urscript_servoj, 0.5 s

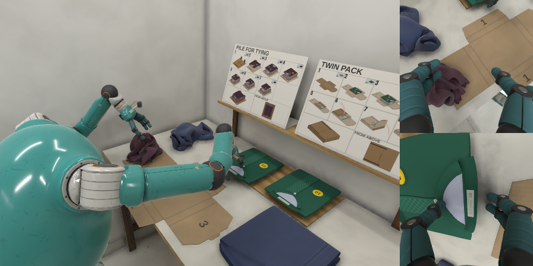R joints 84 37 -52 60 -123 83 46, 680 -185 35, 27 -6 -96, -95 16 -27, 76, tips 0 -48 145, 12 45 147, -12 45 147. L joints 50 47 2 128 -109 104 -84, 466 187 194, 39 -43 -81, -74 -67 0, 95, tips 0 57 146, 12 -56 147, -12 -55 147. Torso joints 440. Base. Camera -138 -763 757, 63 62 -47, 69 -72 -1
servoj([1.4663, 0.6419, -0.9024, 1.0506, -2.1547, 1.4425, 0.8081]) # right
rq_move(101) # right
set_thumb([0.000, -0.048, 0.145]) # right
set_index([0.012, 0.045, 0.147]) # right
set_middle([-0.012, 0.045, 0.147]) # right
servoj([0.8725, 0.8153, 0.0305, 2.2261, -1.8989, 1.8191, -1.4576]) # left
rq_move(63) # left
set_thumb([0.000, 0.057, 0.146]) # left
set_index([0.012, -0.056, 0.147]) # left
set_middle([-0.012, -0.055, 0.147]) # left
set_torso([0.440])
set_base([0.000, 0.000, 0.0000])

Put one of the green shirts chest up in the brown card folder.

servoj([1.4768, 0.6485, -0.8973, 1.0568, -2.1416, 1.4648, 0.8070]) # right
rq_move(105) # right
set_thumb([0.000, -0.046, 0.145]) # right
servoj([0.8734, 0.8158, 0.0303, 2.2265, -1.8988, 1.8196, -1.4569]) # left
rq_move(62) # left
set_thumb([0.000, 0.056, 0.146]) # left
set_index([0.012, -0.055, 0.147]) # left
set_base([0.000, 0.000, -0.0001])
